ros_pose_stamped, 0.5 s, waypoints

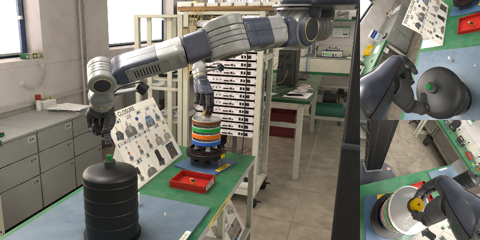R 479 -141 245, 0 0 -100, -63 78 0, 23, tips 14 26 124, 24 63 126, 6 65 125, -9 41 57, -21 41 52. L 510 509 279, 0 0 -100, -64 77 0, 30, tips 16 -16 107, 16 -78 107, 7 -44 74, -10 -40 66, -21 -39 59. Base. Camera -111 1341 611, 42 -87 -25, -90 -44 0
right_pose: {position: {x: 0.4785, y: -0.1411, z: 0.2449}, orientation: {x: 0.332, y: -0.943, z: 0.002, w: 0.001}}
right_gripper: {position: 0.0230}
right_thumb: {thumb_x: 0.0143, thumb_y: 0.0258, thumb_z: 0.1243}
right_index: {index_x: 0.0243, index_y: 0.0631, index_z: 0.1257}
right_middle: {middle_x: 0.0059, middle_y: 0.0645, middle_z: 0.1250}
right_ring: {ring_x: -0.0095, ring_y: 0.0410, ring_z: 0.0571}
right_little: {little_x: -0.0215, little_y: 0.0406, little_z: 0.0518}
left_pose: {position: {x: 0.5095, y: 0.5087, z: 0.2785}, orientation: {x: -0.339, y: 0.941, z: 0.001, w: 0.000}}
left_gripper: {position: 0.0299}
left_thumb: {thumb_x: 0.0160, thumb_y: -0.0159, thumb_z: 0.1070}
left_index: {index_x: 0.0161, index_y: -0.0777, index_z: 0.1075}
left_middle: {middle_x: 0.0065, middle_y: -0.0438, middle_z: 0.0743}
left_ring: {ring_x: -0.0096, ring_y: -0.0403, ring_z: 0.0657}
left_little: {little_x: -0.0212, little_y: -0.0390, little_z: 0.0592}
base: {forward: 0.0000, left: 0.0000, turn_left: 0.000}

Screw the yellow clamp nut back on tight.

right_pose: {position: {x: 0.4790, y: -0.1415, z: 0.2454}, orientation: {x: -0.128, y: -0.992, z: 0.000, w: 0.000}}
right_gripper: {position: 0.0077}
right_thumb: {thumb_x: 0.0173, thumb_y: 0.0483, thumb_z: 0.1173}
right_index: {index_x: 0.0222, index_y: 0.0508, index_z: 0.1218}
right_middle: {middle_x: 0.0059, middle_y: 0.0536, middle_z: 0.1210}
right_ring: {ring_x: -0.0105, ring_y: 0.0419, ring_z: 0.0565}
right_little: {little_x: -0.0214, little_y: 0.0415, little_z: 0.0512}
left_pose: {position: {x: 0.5100, y: 0.5090, z: 0.2782}, orientation: {x: -0.339, y: 0.941, z: 0.002, w: 0.000}}
left_thumb: {thumb_x: 0.0151, thumb_y: -0.0160, thumb_z: 0.1070}
left_index: {index_x: 0.0161, index_y: -0.0774, index_z: 0.1077}
left_middle: {middle_x: 0.0066, middle_y: -0.0438, middle_z: 0.0744}
left_ring: {ring_x: -0.0097, ring_y: -0.0402, ring_z: 0.0650}
left_little: {little_x: -0.0216, little_y: -0.0389, little_z: 0.0586}
base: {forward: 0.0001, left: -0.0001, turn_left: 0.000}
